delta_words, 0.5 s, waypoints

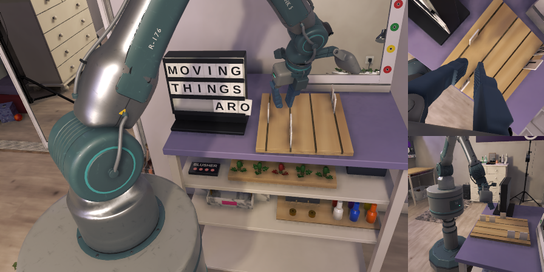R 190 516 852, -8 93 35, 98 0 21, 18. Camera 638, -6 58 81, 99 11 0

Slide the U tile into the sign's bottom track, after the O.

R right 15 down 17 near 17 cw 20
